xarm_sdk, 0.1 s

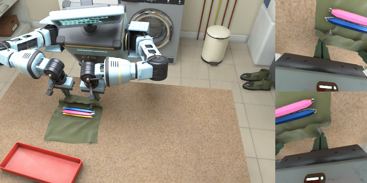R 421 -84 69, -23 1 -97, -5 -100 0, 2. L 428 72 70, -23 1 -97, -3 -100 0, 2. Base. Camera 1291 380 995, -71 -8 -70, -12 99 1
right.set_servo_cartesian([420.6, -84.2, 68.9, 179.9, 13.3, -3.1])
right.set_gripper_position(17)
left.set_servo_cartesian([427.6, 72.4, 69.5, -179.9, 13.0, -2.0])
left.set_gripper_position(19)
base.move(0.0, 0.0, 0.0)

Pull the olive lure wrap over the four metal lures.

right.set_servo_cartesian([456.6, -85.7, 74.2, 180.0, 24.7, -2.8])
right.set_gripper_position(28)
left.set_servo_cartesian([463.5, 71.4, 75.1, -179.9, 24.7, -2.0])
left.set_gripper_position(40)
